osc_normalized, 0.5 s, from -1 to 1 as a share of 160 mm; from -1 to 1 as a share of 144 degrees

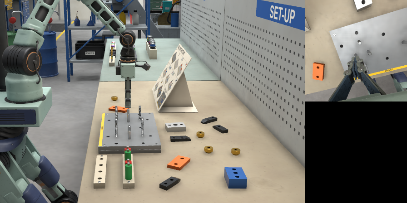R 418 178 97, 0 0 -100, 1 -100 0, 0. Base. Camera 417 -1542 630, 6 95 -29, 100 -6 1

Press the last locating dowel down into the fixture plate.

[-0.007, -0.002, -0.118, 0.000, 0.000, 0.000, 1.00, 0.000, 0.000, 0.000]
